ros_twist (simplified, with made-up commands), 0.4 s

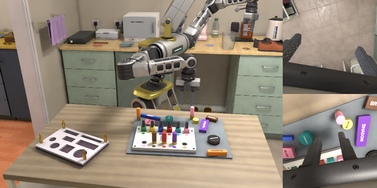R 354 -305 112, 0 -3 -100, 90 43 -1, 35. L 381 398 326, 0 0 -100, 0 100 0, 110. Base. Camera 964 -1427 738, -57 71 -42, 79 61 -2

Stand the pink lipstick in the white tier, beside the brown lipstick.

right_twist: {linear: {x: 0.032, y: 0.073, z: -0.033}, angular: {x: 0.04, y: 0.03, z: -0.12}}
right_gripper: {position: 0.035}
left_twist: {linear: {x: 0.000, y: 0.000, z: 0.000}, angular: {x: 0.00, y: 0.00, z: 0.00}}
left_gripper: {position: 0.110}
cmd_vel: {linear: {x: 0.000, y: 0.000}, angular: {z: 0.000}}
